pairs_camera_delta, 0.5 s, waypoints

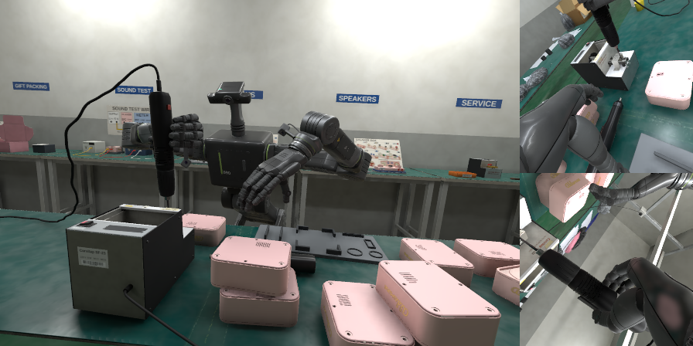R -202 -70 522, -40 18 -90, 92 13 -38, 40, tips 16 21 125, 20 75 126, 4 75 126, -12 74 122, -27 70 109. L 12 70 585, -21 95 24, 78 1 62, 96, tips 15 22 118, 21 -115 119, 4 -116 120, -13 -116 117, -29 -113 96. Base. Camera 303, 5 -98 -17

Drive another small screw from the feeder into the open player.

R: position x=+4 y=-1 z=+4 rotation rx=-0.9 ry=-0.5 rz=+2.8 grip=-16 thumb thumb_x=-3 thumb_y=+20 thumb_z=-5 index index_x=+0 index_y=-13 index_z=-2 middle middle_x=+0 middle_y=-5 middle_z=-1 ring ring_x=+0 ring_y=-3 ring_z=+0 little little_x=+0 little_y=+0 little_z=+0 | L: position x=+0 y=+0 z=+0 thumb thumb_x=+0 thumb_y=-1 thumb_z=+0 index index_x=+0 index_y=+1 index_z=+0 middle middle_x=+0 middle_y=+0 middle_z=+0 ring ring_x=+0 ring_y=+0 ring_z=+0 little little_x=+0 little_y=-1 little_z=-1 | base forward=+0 left=+0 turn_left=+0.0
